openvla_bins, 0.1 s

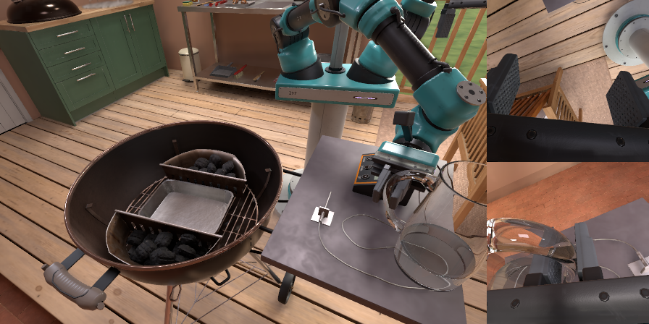R 255 59 461, -61 69 -38, -74 -33 59, 18. L 516 -297 598, -1 88 47, -47 -42 77, 94. Camera 1255, -5 -78 -62

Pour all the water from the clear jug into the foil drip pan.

128 128 128 128 128 128 0 128 128 128 128 128 128 255
